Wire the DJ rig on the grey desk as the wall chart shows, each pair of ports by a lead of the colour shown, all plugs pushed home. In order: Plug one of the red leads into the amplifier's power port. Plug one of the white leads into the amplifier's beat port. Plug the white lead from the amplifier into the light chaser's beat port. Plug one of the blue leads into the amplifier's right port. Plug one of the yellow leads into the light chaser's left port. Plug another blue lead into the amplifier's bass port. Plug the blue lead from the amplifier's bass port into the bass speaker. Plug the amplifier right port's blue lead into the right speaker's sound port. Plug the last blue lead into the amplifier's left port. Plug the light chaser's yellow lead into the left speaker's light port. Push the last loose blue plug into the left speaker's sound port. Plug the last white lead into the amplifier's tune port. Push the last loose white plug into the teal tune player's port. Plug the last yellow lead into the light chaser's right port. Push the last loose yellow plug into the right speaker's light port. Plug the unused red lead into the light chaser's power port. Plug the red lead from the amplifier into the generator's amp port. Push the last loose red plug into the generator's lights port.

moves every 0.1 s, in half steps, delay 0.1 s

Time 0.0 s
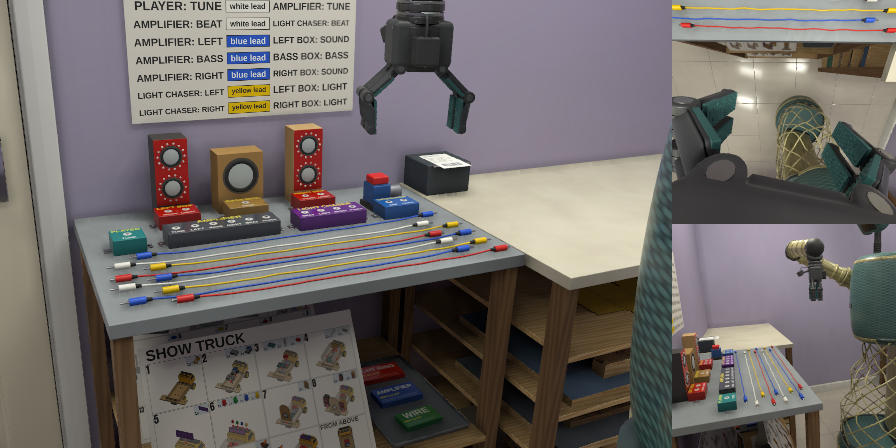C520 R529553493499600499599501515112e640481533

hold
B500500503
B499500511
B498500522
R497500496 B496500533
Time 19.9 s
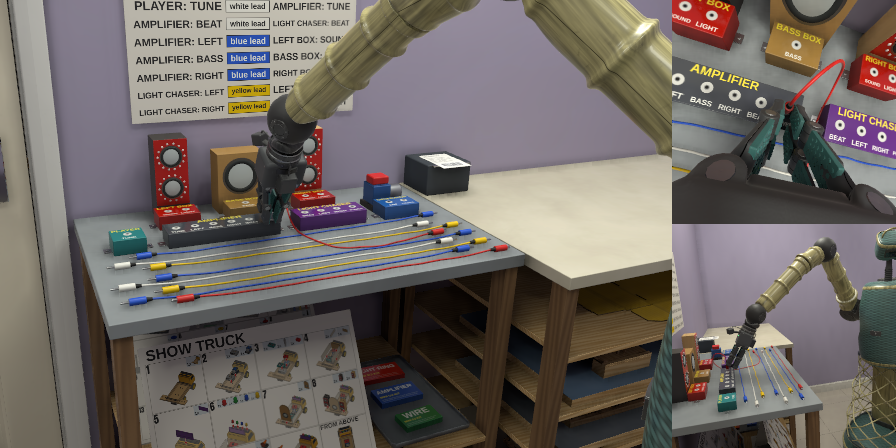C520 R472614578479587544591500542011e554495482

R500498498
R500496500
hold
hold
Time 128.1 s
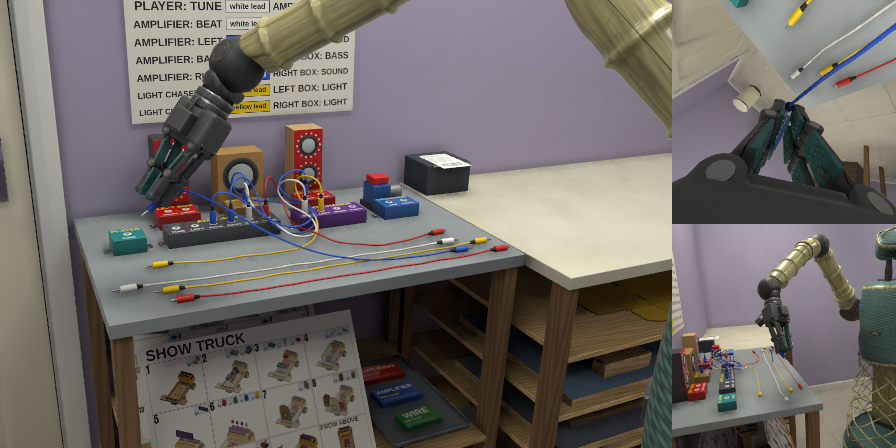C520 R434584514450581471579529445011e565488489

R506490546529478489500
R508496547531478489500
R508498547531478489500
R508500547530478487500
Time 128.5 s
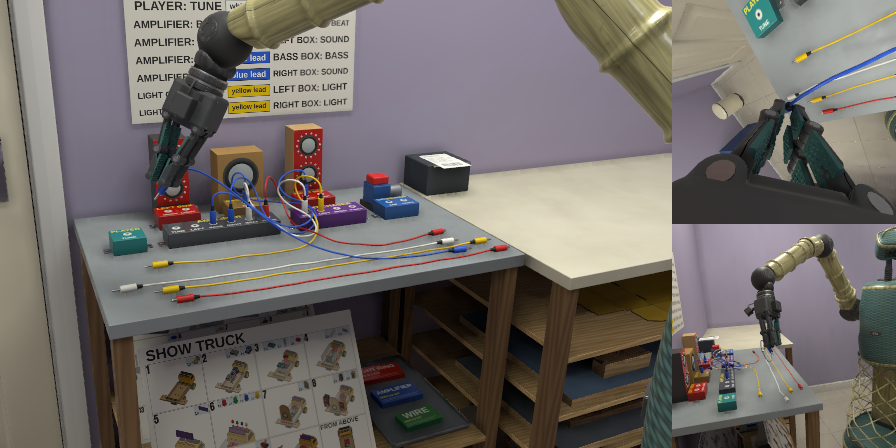C520 R435580524461590481589532466011e561489485

R508502547530478487500
R510502549529478489500
R512500549529478489500
R510500549531478489500
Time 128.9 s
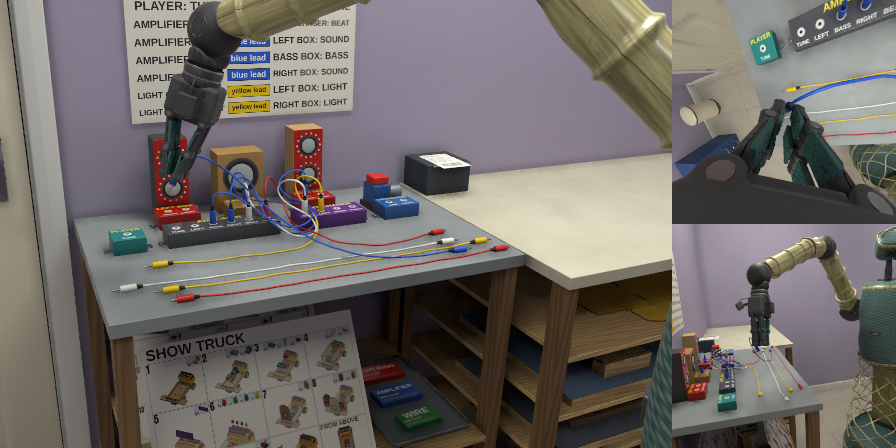C520 R438581535471596496595529488011e556492482

R510502547531478489500
R510504545531478489500
R510506545531478489500
R508512545529478489500
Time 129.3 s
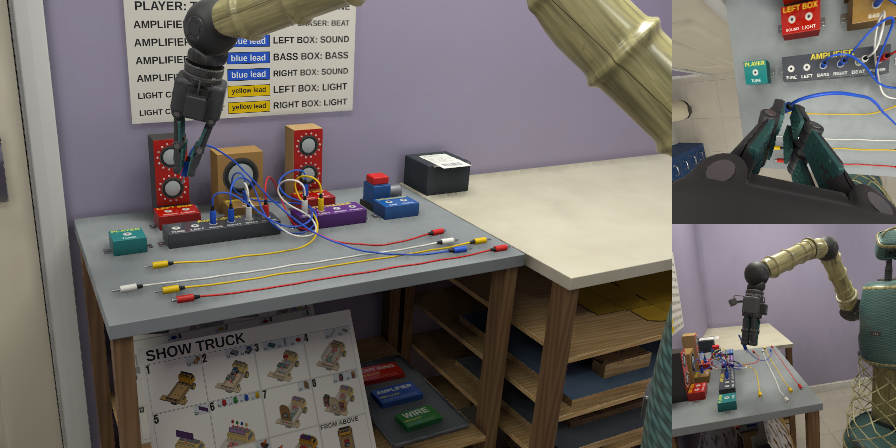C520 R440581546478597513597521510011e553494479

R506522544529478489500
R500534536531478489500
R497544527531478489500
R494552523527480489500
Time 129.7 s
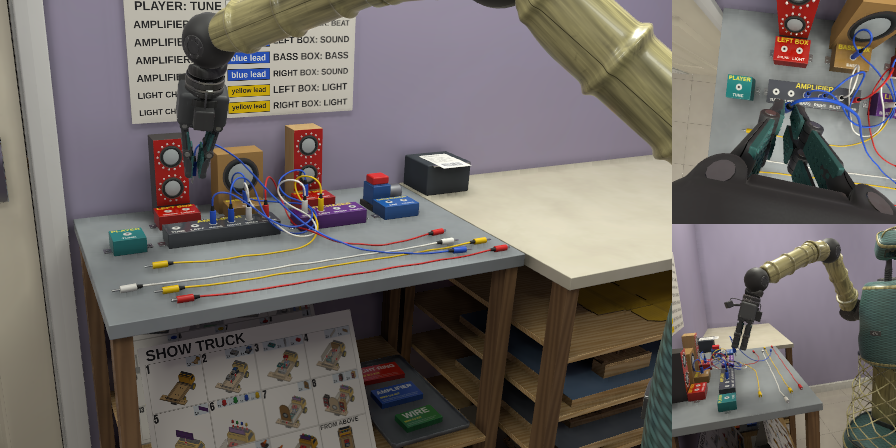C520 R441586555482594530595509530011e549497476

R494554525523484492500
R494548523515490495500
R495538515
R495520507
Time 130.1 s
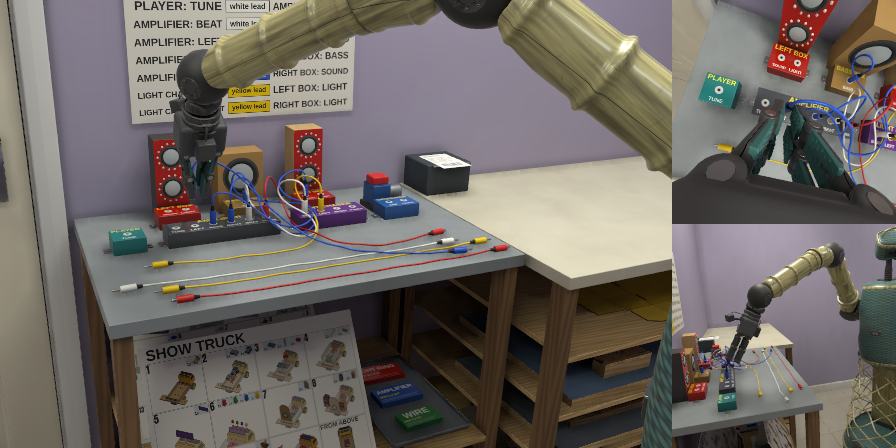C520 R440597561483589542591497541011e543504473

hold
hold
hold
hold
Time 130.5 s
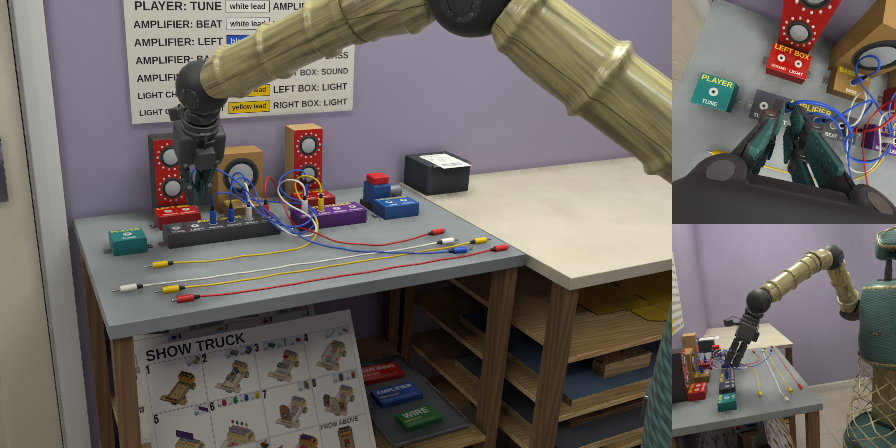C520 R439599562483589543591497542011e542505473

hold
R502500502
hold
hold
hold
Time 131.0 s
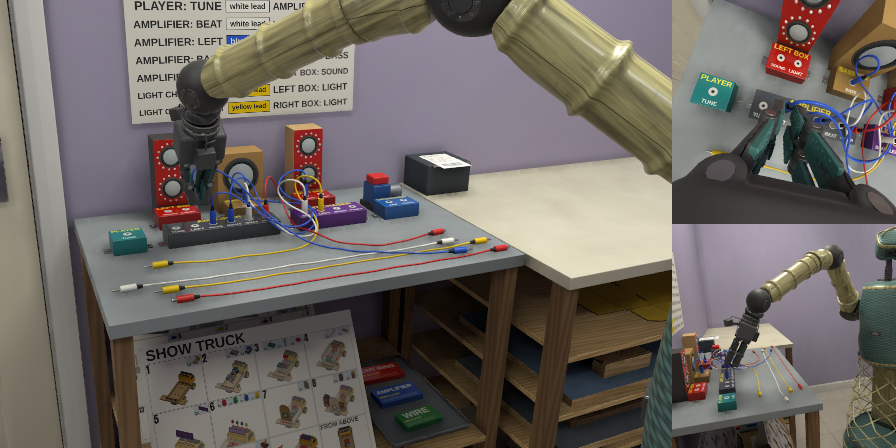C520 R439599562483589543591497542011e542505474

R501514504
R501530506
R501538506
R500534502502500500500
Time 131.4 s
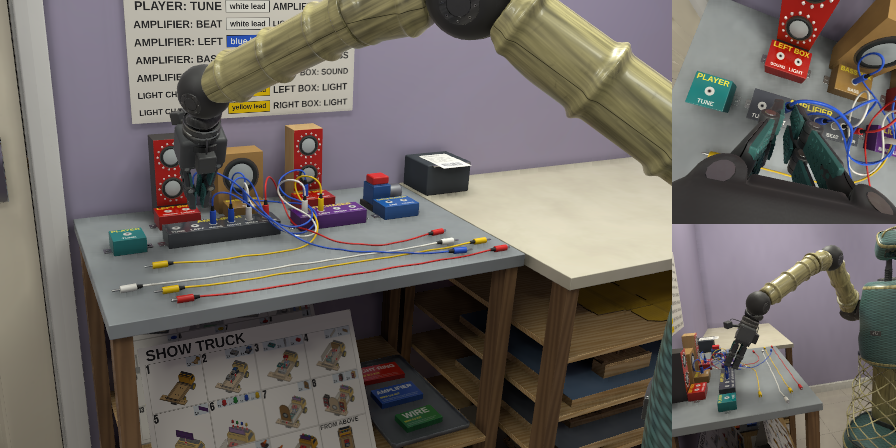C520 R439603563483589543591497542011e542507474

R500526498
R500518498
R500512500
R500510500
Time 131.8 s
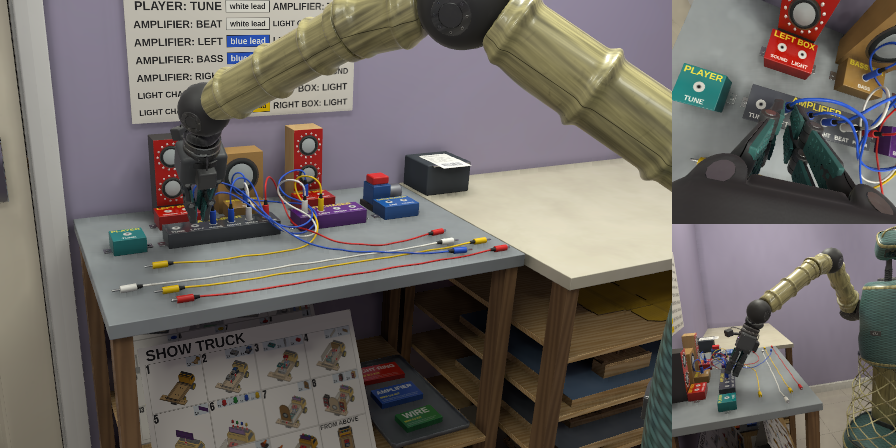C520 R439609563483588544591497542011e540510474

R500508500
R500508500
R500506500
hold
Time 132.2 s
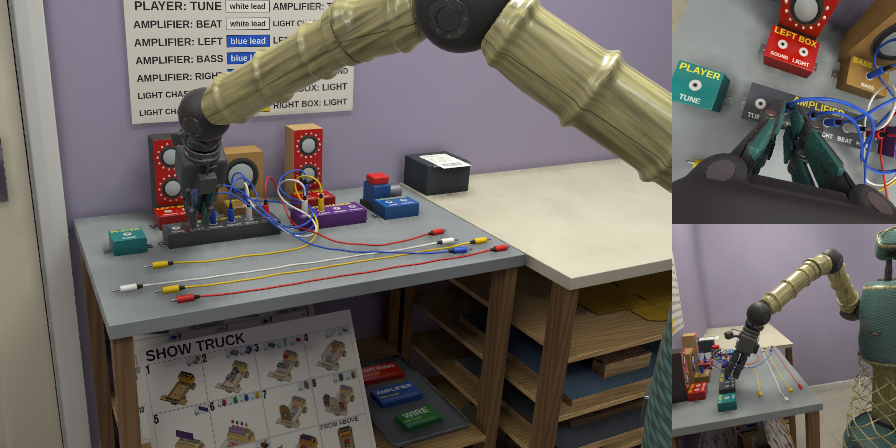C520 R439611563483588544591497542011e539510474

hold
R500512500
R500520500
R500526500
R500526500
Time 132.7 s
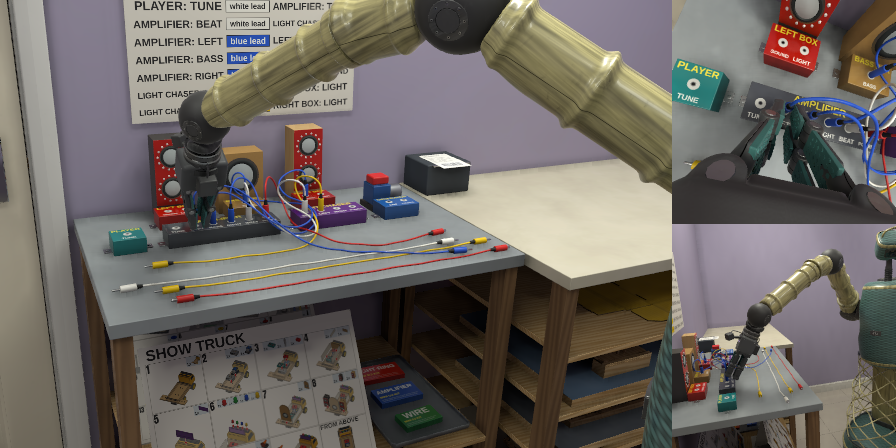C520 R439612563483588544591497542011e539511474

R500526500
R500522500495498497500
R500506500
R500498500
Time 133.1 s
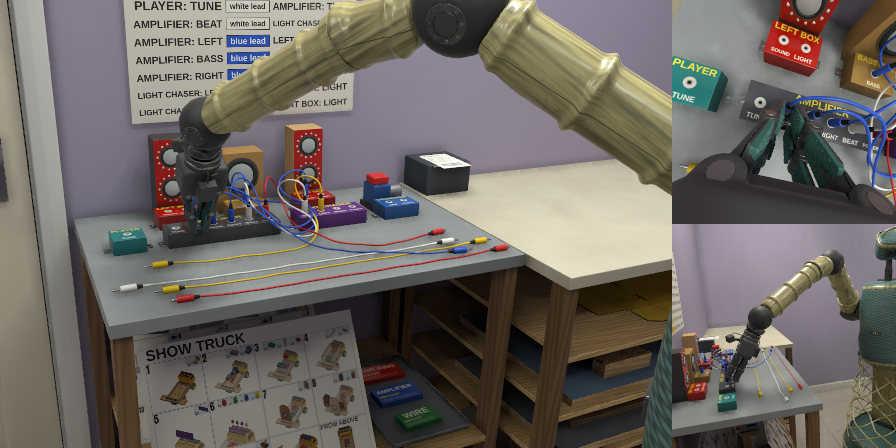C520 R439613563482588545591497542011e538512474

R500496500
hold
hold
R500498500500500500513
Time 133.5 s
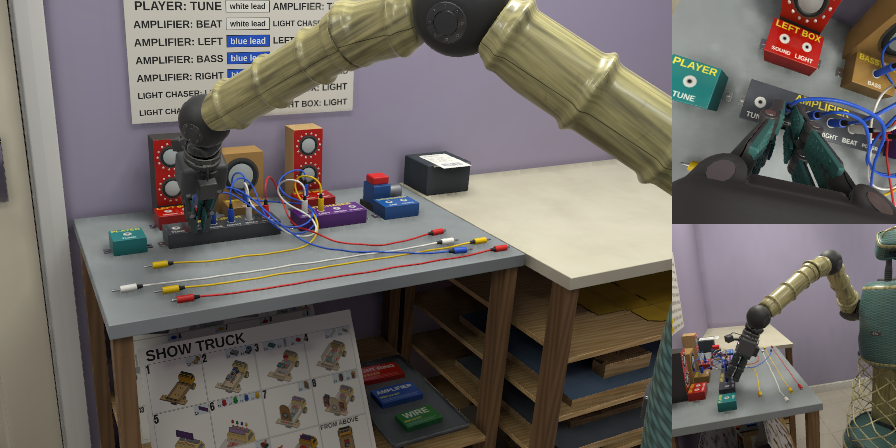C520 R439613563483589543591497542011e539512475

hold
R502498500
hold
R503490495
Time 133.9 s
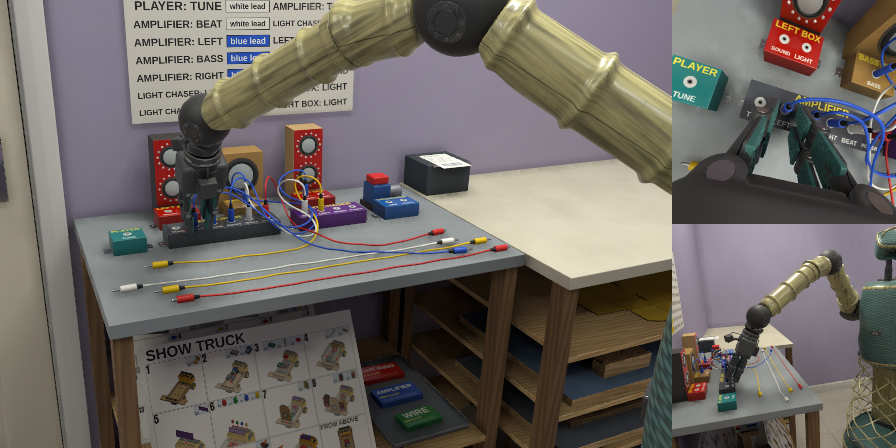C520 R440613563483589543591497542024e539511475

R506472487
R506456479496506503500
R506450475487512506500
R504456479477518508500
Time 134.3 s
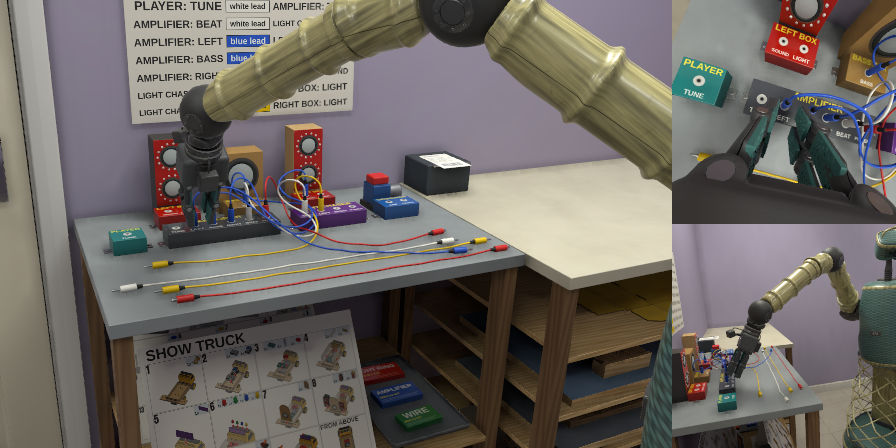C520 R440608561483589542591498541024e541508473

R502464487471522509500
R500470488469522511500
R498470486471522511500
R502468489471522511500
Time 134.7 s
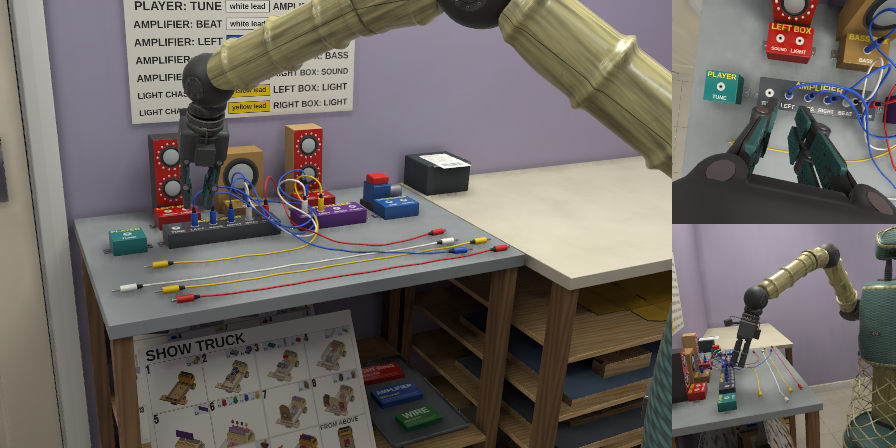C520 R441599557482594528596511526024e546503479

R502468489469522511500
R503468491470522513500
R500470490472522513500
R502472487471522511500
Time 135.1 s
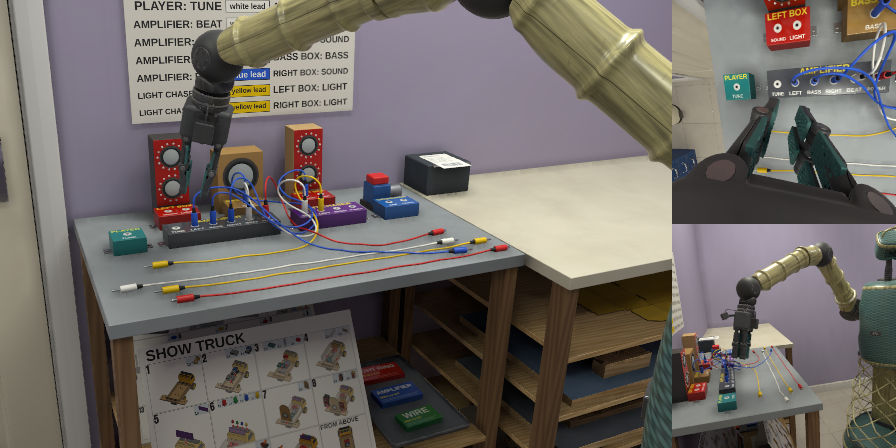C520 R441592554477597510597523506024e551500487

R502476486471522511500
R499486484471522511510
R497498482471520511500
R493508483469520511500
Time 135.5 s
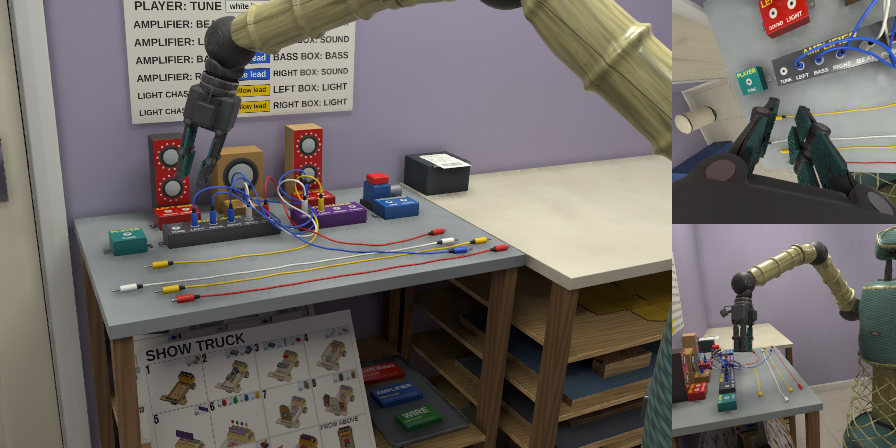C520 R441587551470595495594529484024e556498493

R493514485470522513500
R493518485472522513500
R493518485471522511500
R494518487471522511500
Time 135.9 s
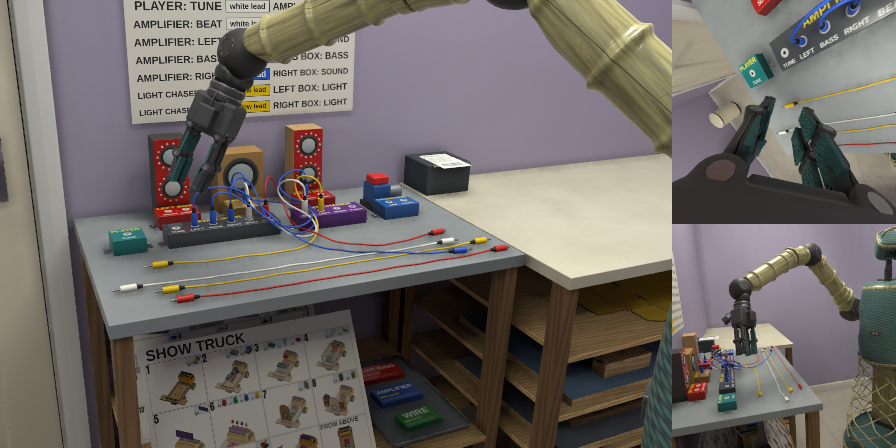C520 R439590547459589480587531462034e561499500

R494520489472522513500
R496518490472522513500
R496518489471522511500
R496518489471520511500
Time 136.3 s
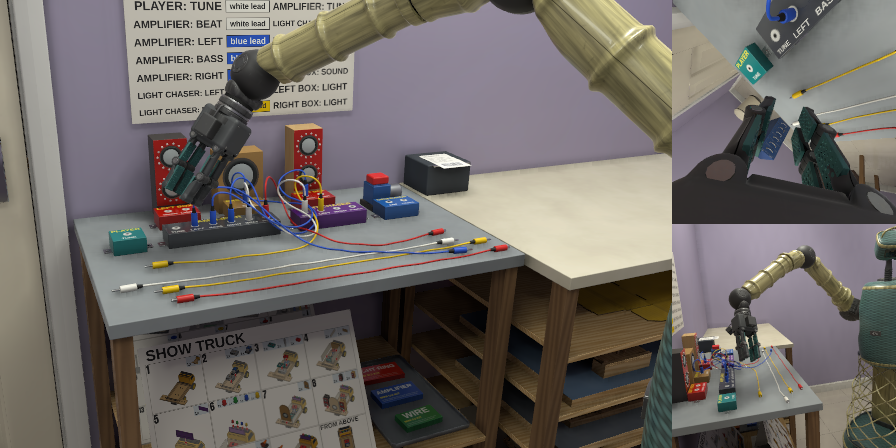C520 R438594545448580470576528442034e565500508

R496518490472522513500
R498520490472522513500
R498522490471522511500
R499524492471522511500
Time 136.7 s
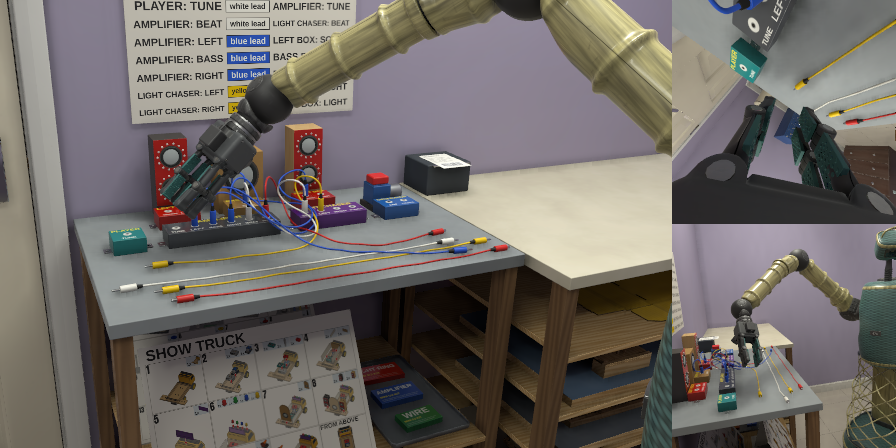C520 R437598542436568464563519425034e571503518

R499524492472522513500
R501524492472520513500
R500528490472520513500
R498532490479516510500
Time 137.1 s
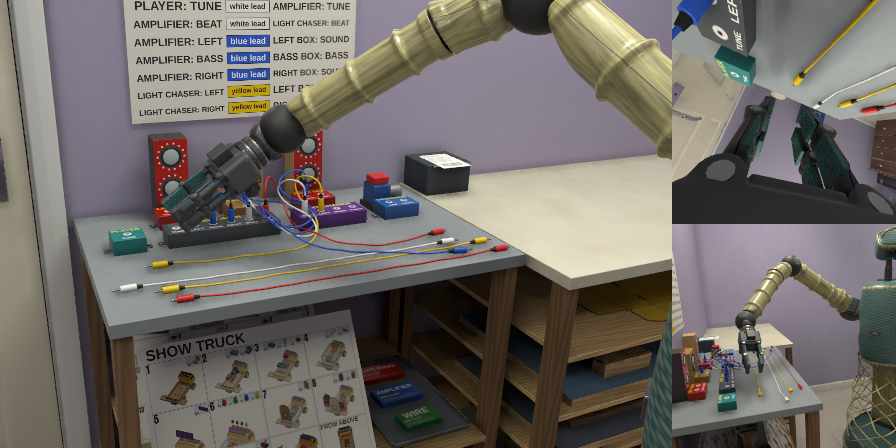C520 R437603541425554462549506413034e578510530

R498532486490508504500
R498522488
R499510492498500500500
hold
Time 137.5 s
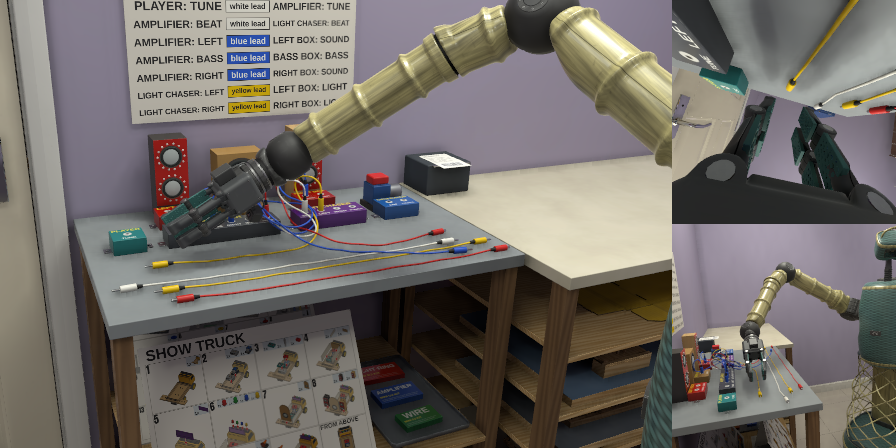C520 R436609538420548463542499409034e581517537

hold
R489514494502500500486
R476526488
R472530489500500500500
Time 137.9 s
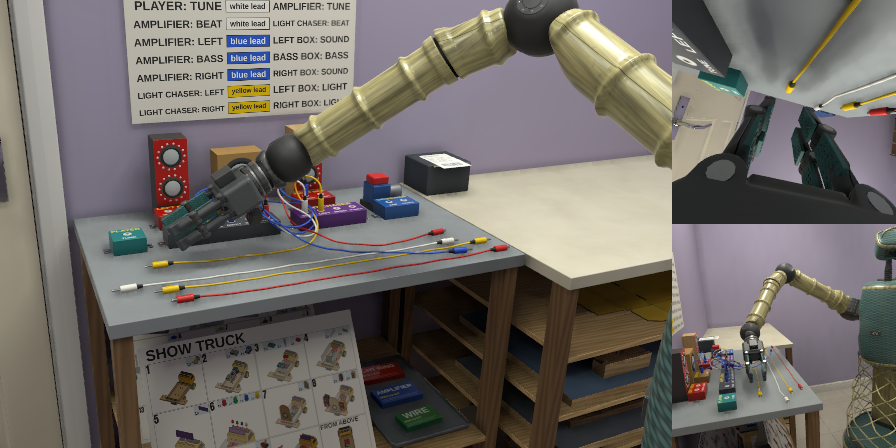C520 R436611538420547463541499409034e580518537

R479526494
R491518497
R498516498
R498512498
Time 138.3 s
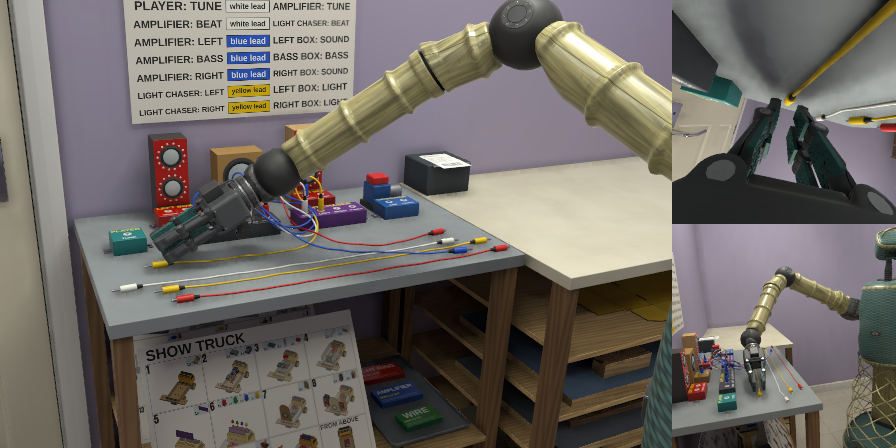C520 R431617536420547463542499409020e575523537

R498510498
R500506498
R502504498
hold
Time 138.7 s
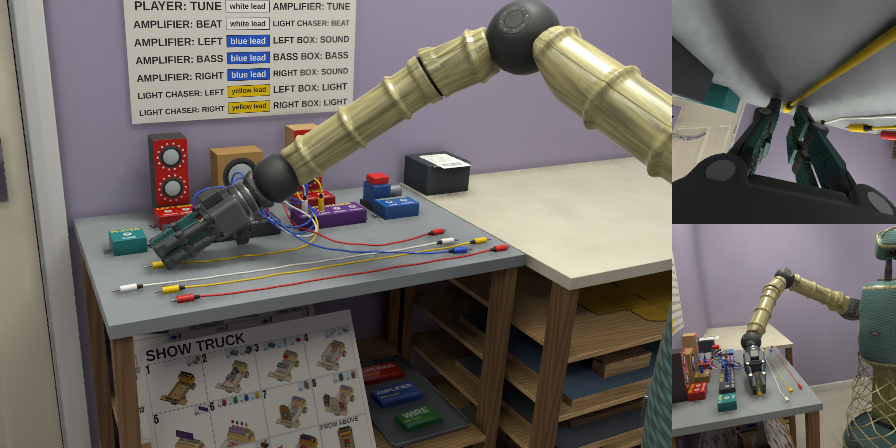C520 R431619536420547463541499409020e575525538

hold
R500502500500500500480
R500502502
hold
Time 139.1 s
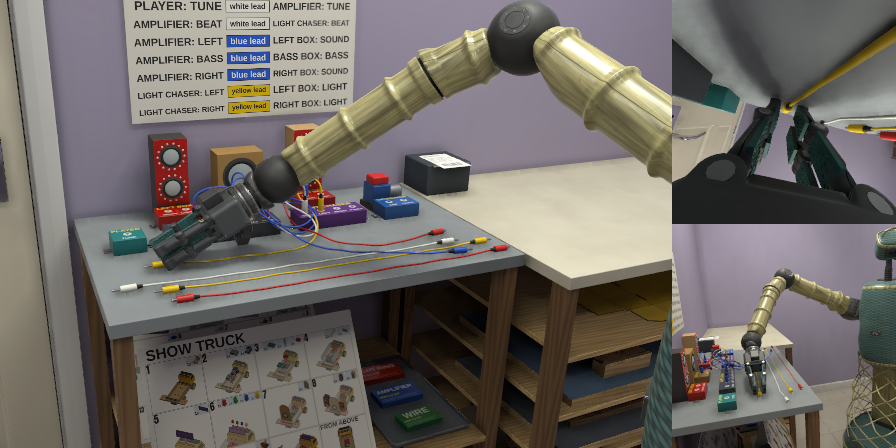C520 R431619536420547463541499409017e575525538

hold
hold
hold
R506482501
R511462504504498499500
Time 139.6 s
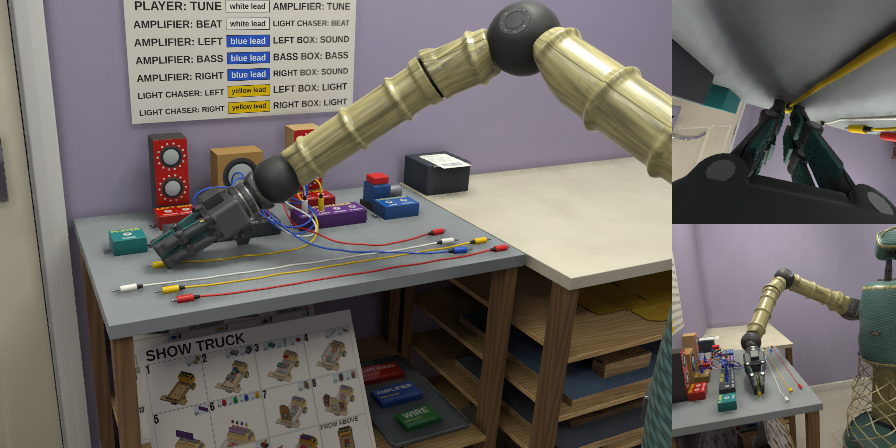C520 R431619536420547463541499409010e575526538

R510444508513492496500
R505440507523484490500
R502442510528478487500
R499448516530478487500
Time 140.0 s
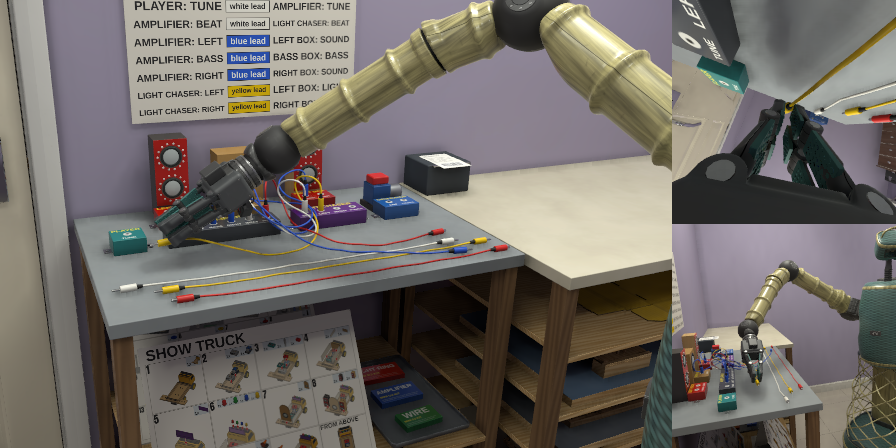C520 R433608538425554462549508413010e575515531

R497450519531478489500
R497452519531478489500
R495452517530478487500
R495452515530476487500
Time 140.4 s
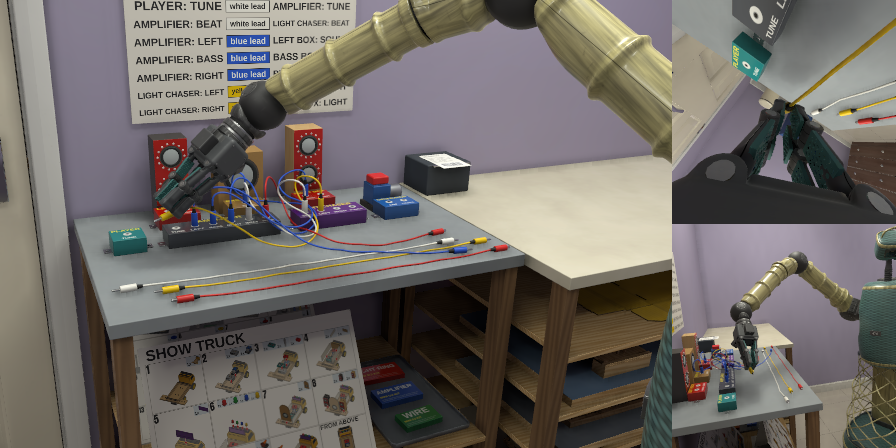C520 R433597543436568465564521426010e568506518

R495454515531476489500
R495454517531478489500
R495454517531478489500
R495456517530478487500
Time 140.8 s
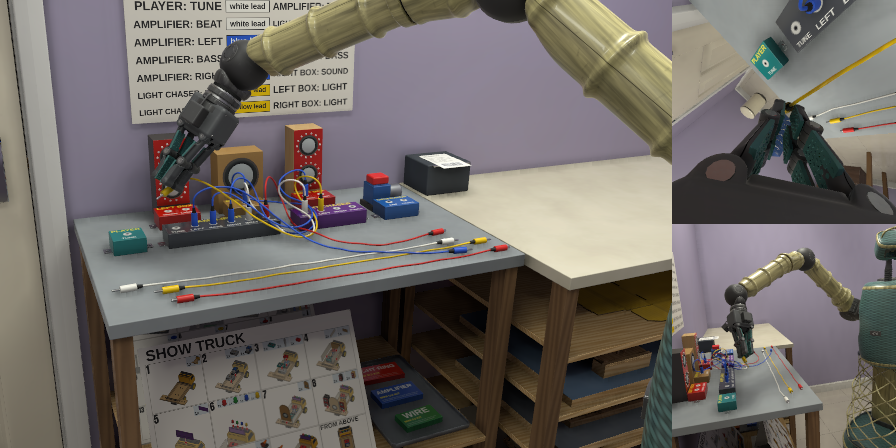C520 R432587547448581471577530444010e562503508

R498464523530478487500
R499474531531478489500
R498484537531476489500
R499492539531476489500
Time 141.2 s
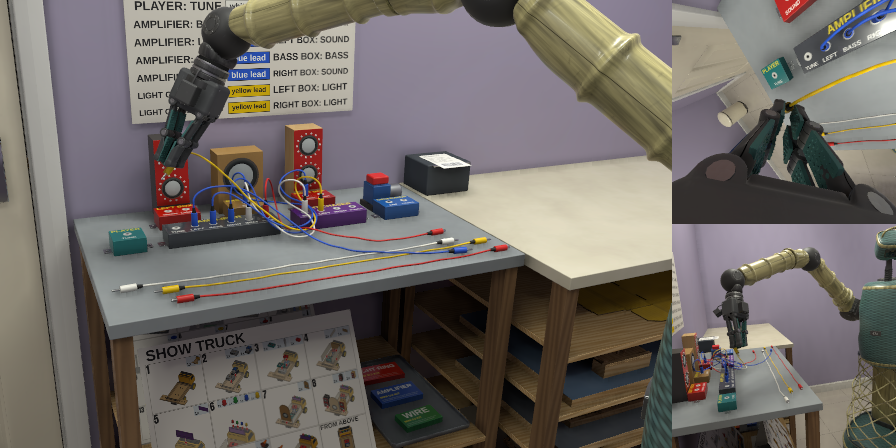C520 R432580553460590483588533466010e556504501

R499498539531478489500
R499498539529478489500
R499498539531478489500
R501504540531478489500
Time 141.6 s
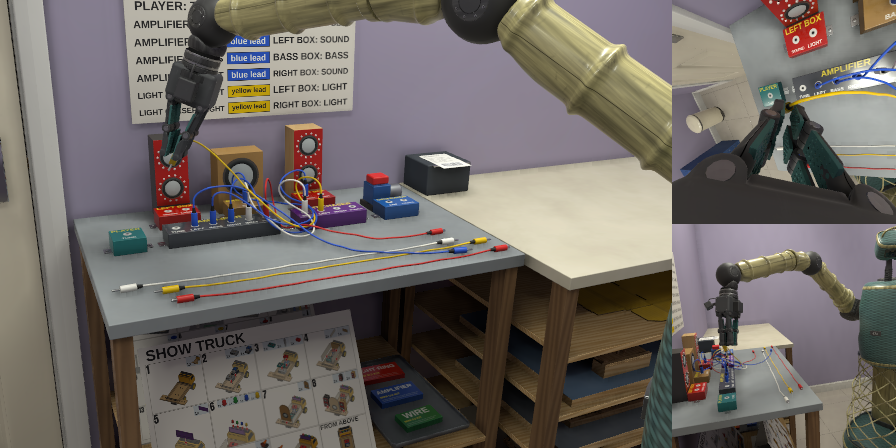C520 R431579562469595497595530489010e551510499

R501502540531478489500
R503502542531478489500
R501504540531478489500
R501504538531478489500
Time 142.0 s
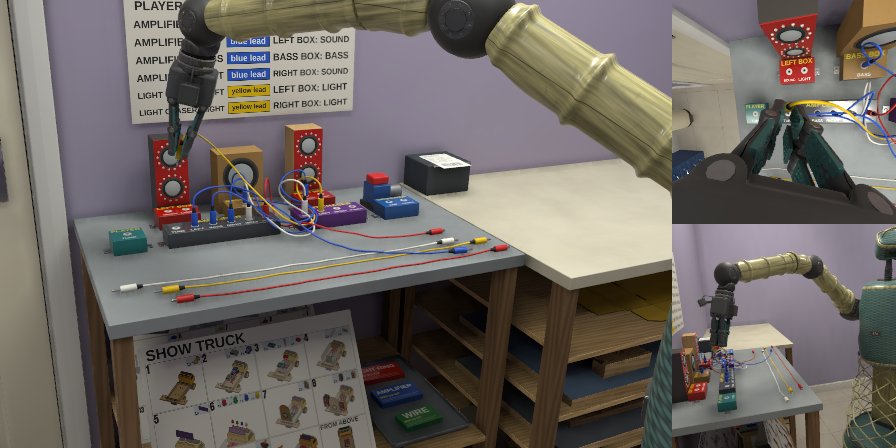C520 R432580571477596514597522511010e546514497

R500510536531478489500
R500516536531478489500
R500528535531478489500
R499540527529478491500
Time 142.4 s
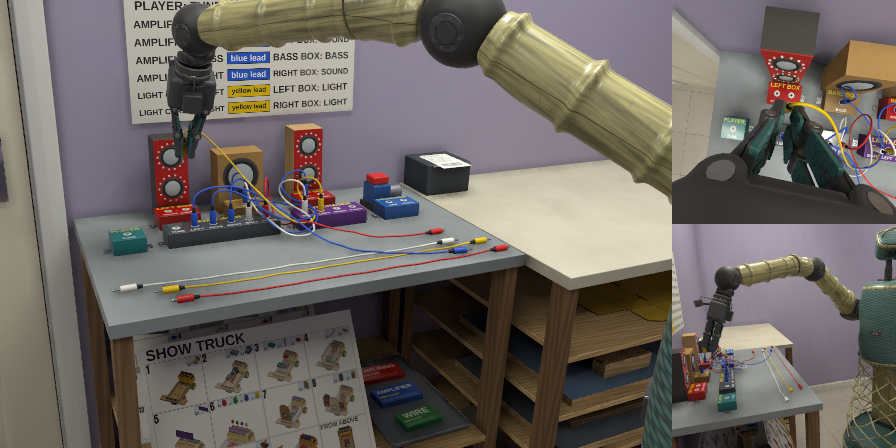C520 R432583579481593531595509531010e543518495

R496552525523484492500
R494558525515490495500
R492554524
R493540515502498500500
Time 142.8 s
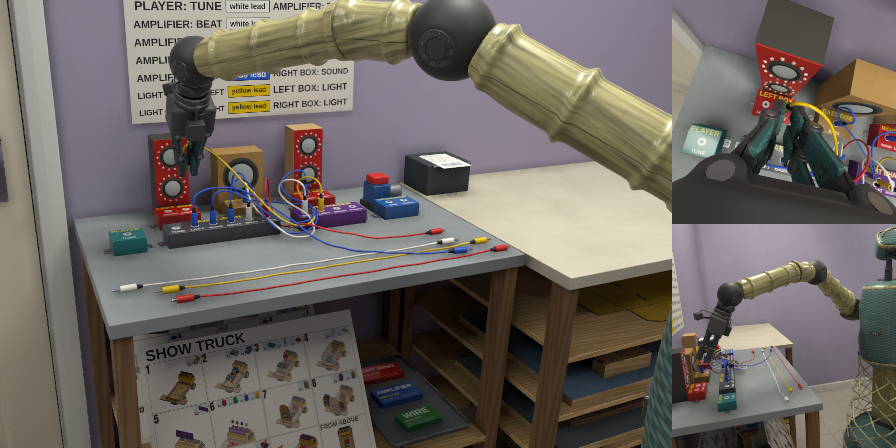C520 R431594585481589542591499542010e540522493

R497518507
R500506500
hold
hold
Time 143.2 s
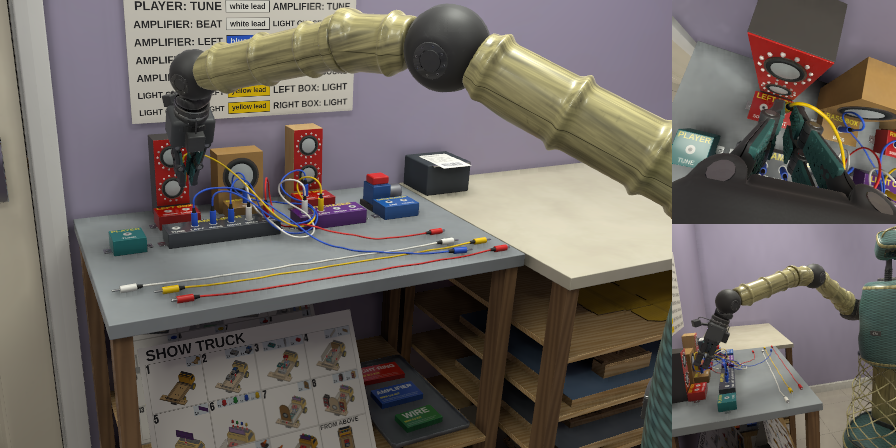C520 R430598587481588543591499542010e539526494

hold
R502516502
R503532504
R501540504502500498500
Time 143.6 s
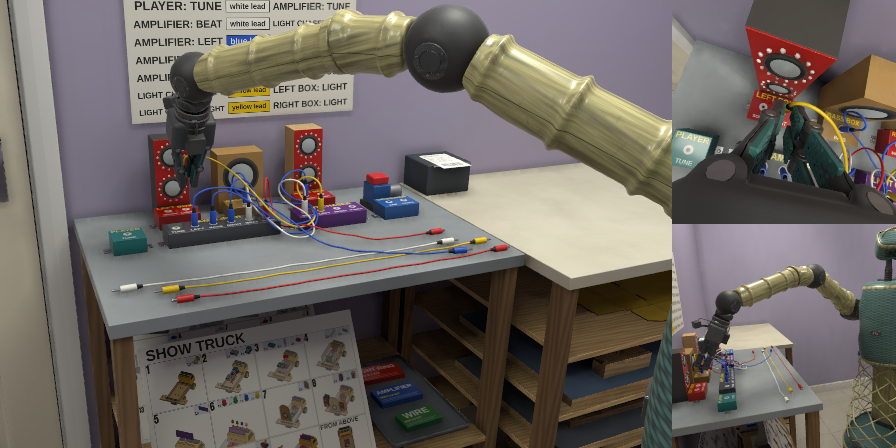C520 R431600587481589543591499542010e538526494

R500538498
R500530498
R502520500
R502514502
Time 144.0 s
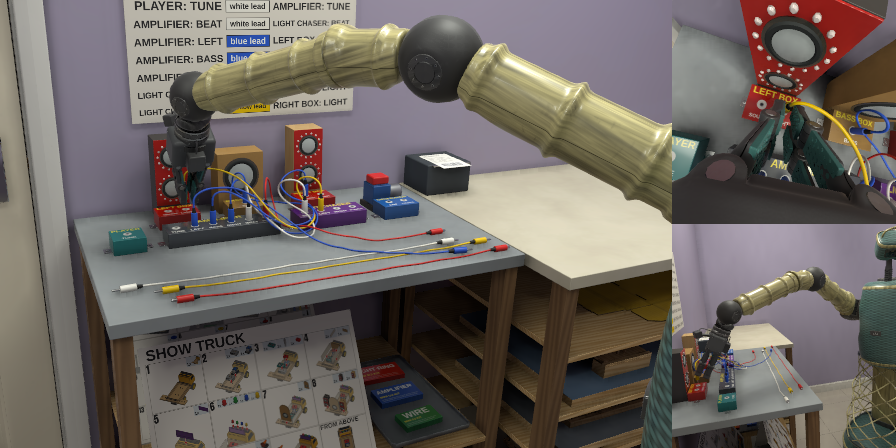C520 R430608587482588543591498542010e537529494

R500510498
R498508498
R500508498
hold
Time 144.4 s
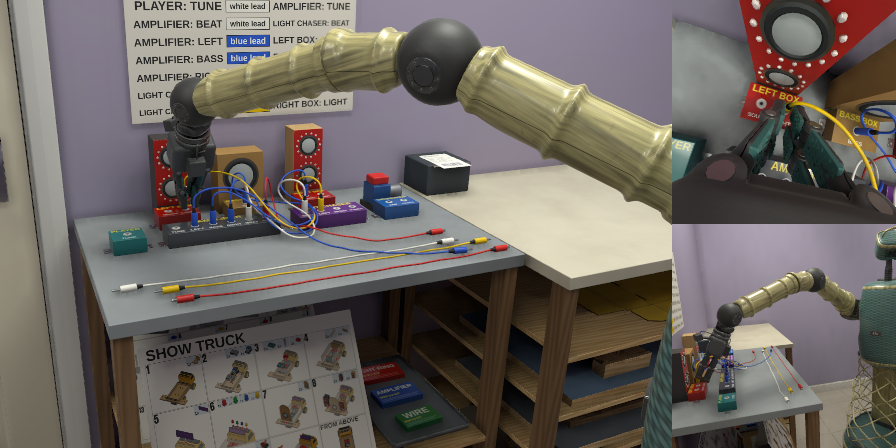C520 R430610587482588543591498542010e536530495

R500504500
hold
hold
R500510500
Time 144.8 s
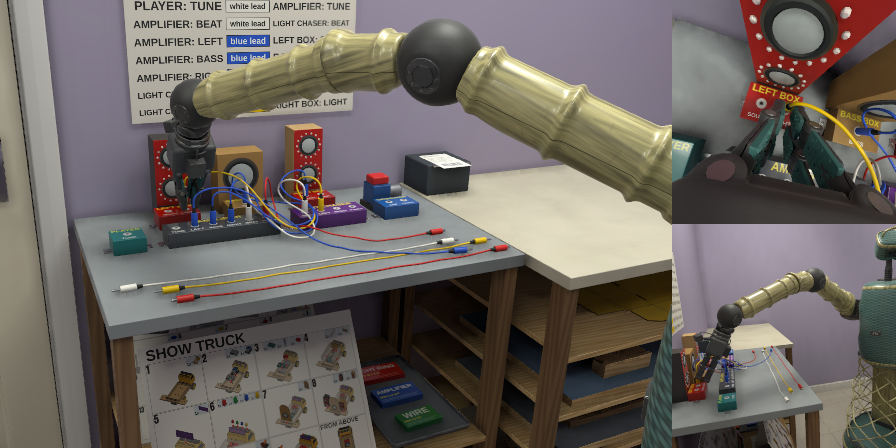C520 R430611587482588544591498542010e536530494

R500520498
R500526498
R500526500
R500526500
